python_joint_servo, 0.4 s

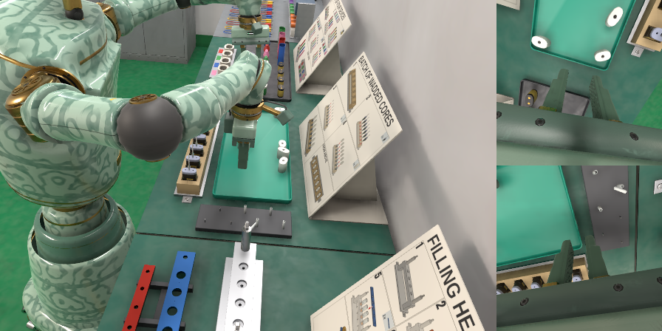R joints 125 45 -107 110 136 -101 101, 488 -204 135, -1 0 -100, -15 -99 0, 18. L joints 113 49 -86 99 -118 112 -81, 542 233 170, 7 -12 -99, -99 8 -8, 30. Torso joints 227. Base. Camera 411 -941 678, 10 79 -60, 100 -8 5
right.servo_j([2.188, 0.783, -1.875, 1.911, 2.376, -1.769, 1.769])
right.gripper.move(0.018)
left.servo_j([1.964, 0.855, -1.504, 1.723, -2.054, 1.955, -1.410])
left.gripper.move(0.030)
torso.move(0.227)
base.move(0.000, 0.000, 0.000)

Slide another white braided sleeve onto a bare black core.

right.servo_j([2.059, 0.887, -1.889, 1.885, 2.216, -1.713, 1.635])
left.servo_j([1.964, 0.855, -1.505, 1.723, -2.054, 1.956, -1.410])
